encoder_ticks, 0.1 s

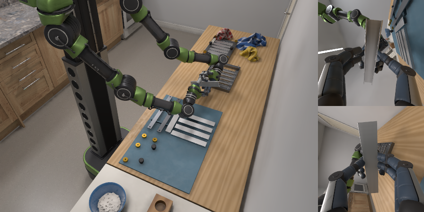R joints -31 33 39 123 -82 33, 552 299 1031, 15 98 -14, 44 -19 -88, 27, tips 0 -22 144, 12 21 146, -12 21 146. L joints 38 31 49 56 -109 -144, 512 333 1005, -16 -98 15, 43 -21 -88, 42, tips 0 30 146, 12 -29 146, -12 -29 147. Torso joints 697. Base. Camera 956 -752 1904, -42 59 -69, 82 58 0
1691,2421,2490,3444,1120,2423,27,0,-22,144,12,21,146,-12,21,146,2483,2398,2601,2688,802,411,42,0,30,146,12,-29,146,-12,-29,147,697,0,0,2048

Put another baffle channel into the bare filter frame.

1691,2421,2490,3444,1120,2423,12,0,-9,140,12,9,142,-12,9,142,2476,2379,2634,2696,798,428,42,0,30,146,12,-29,146,-12,-29,147,697,0,0,2048
